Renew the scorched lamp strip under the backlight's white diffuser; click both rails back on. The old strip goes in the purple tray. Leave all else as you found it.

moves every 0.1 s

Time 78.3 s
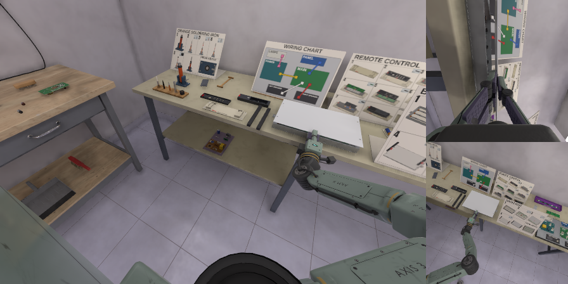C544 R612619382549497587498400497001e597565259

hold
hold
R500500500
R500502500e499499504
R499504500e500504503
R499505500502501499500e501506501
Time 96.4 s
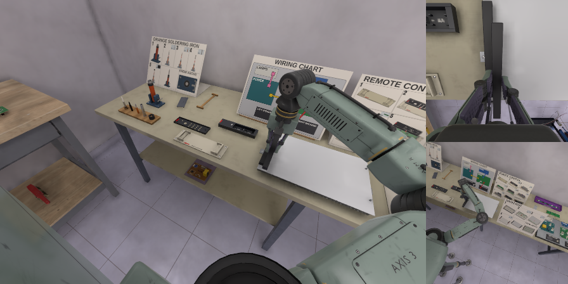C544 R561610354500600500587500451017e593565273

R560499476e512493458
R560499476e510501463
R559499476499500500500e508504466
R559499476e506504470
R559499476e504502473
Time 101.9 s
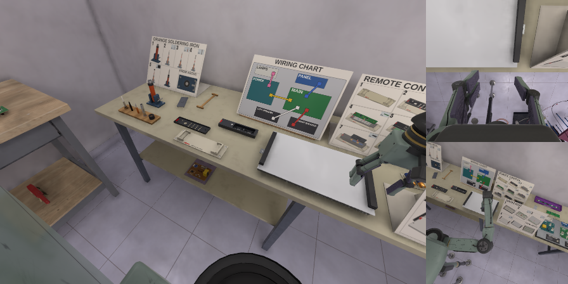C544 R605593305501600500587499451070e593553218

R492499495e499500495
hold
hold
hold
hold
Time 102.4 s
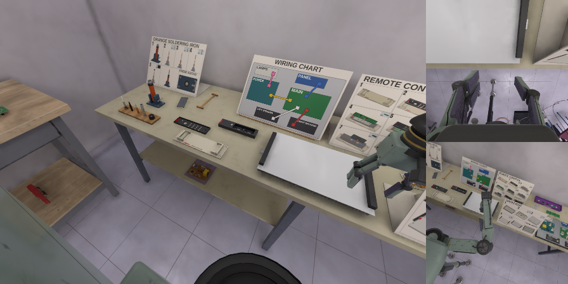C544 R603593304500600499587500451070e592553217

hold
hold
hold
hold
hold
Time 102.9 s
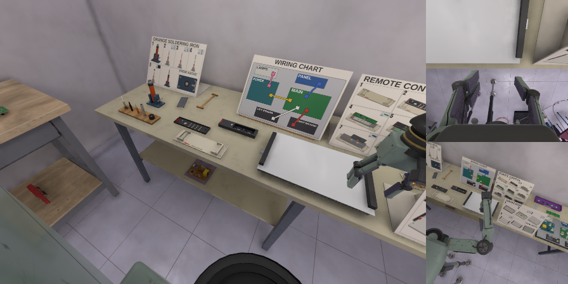C544 R603593304500600499587500451070e592553217

hold
hold
hold
hold
hold
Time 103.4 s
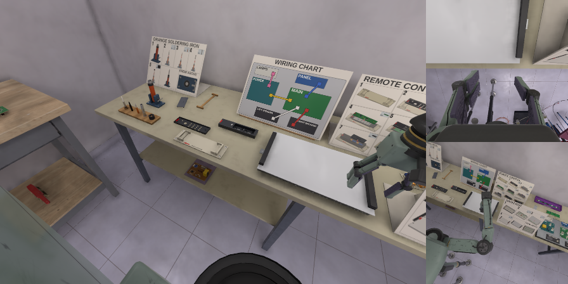C544 R603593304500600499587500451070e592553217

done
